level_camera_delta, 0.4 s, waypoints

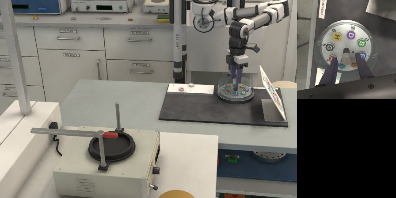R 357 812 1704, 1 100 1, 32 0 -95, 40. Camera 909, -2 47 88, 100 4 0

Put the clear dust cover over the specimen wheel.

R496441526500500500537
